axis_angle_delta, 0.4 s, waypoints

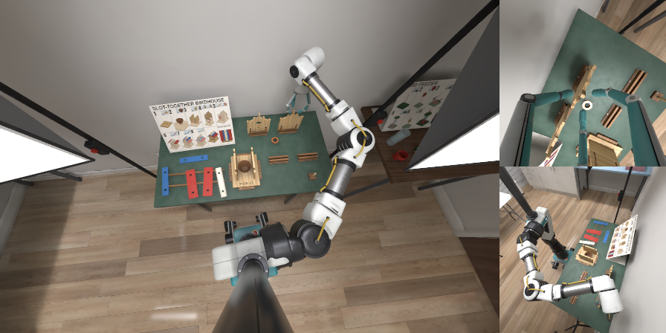R 680 -397 210, -1 1 -100, -99 15 1, 44, tips 0 -29 200, 25 14 200, -25 14 200. Base. Camera 108 -21 988, 35 -7 -93, -21 -98 0

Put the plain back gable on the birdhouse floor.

position: 0.3 -0.6 -6.5; rotation: -0.20 -0.29 0.94 2.1; thumb: 0.0 0.0 0.0; index: 0.1 0.1 -0.1; middle: 0.0 0.0 0.0
base: 0.0 0.0 0.0
